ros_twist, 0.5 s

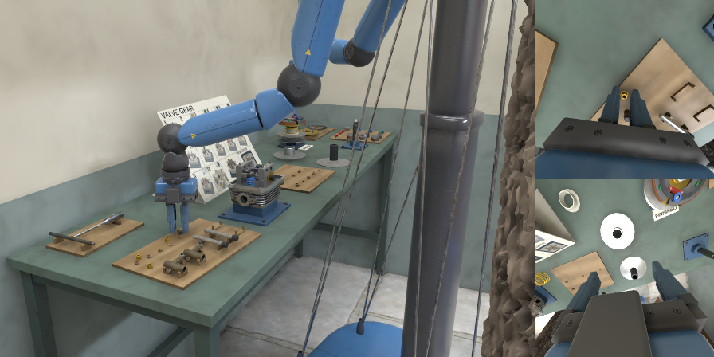R 562 -393 265, 0 0 -100, 0 -100 0, 94. L 394 412 22, 0 0 -100, -82 -58 0, 20. Base. Camera -435 1143 484, 58 -76 -30, -80 -60 0

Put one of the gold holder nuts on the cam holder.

right_twist: {linear: {x: 0.000, y: 0.000, z: 0.000}, angular: {x: 0.00, y: 0.00, z: 0.00}}
right_gripper: {position: 0.094}
left_twist: {linear: {x: 0.000, y: 0.000, z: -0.001}, angular: {x: 0.00, y: 0.00, z: 0.00}}
left_gripper: {position: 0.000}
cmd_vel: {linear: {x: 0.000, y: 0.000}, angular: {z: 0.000}}
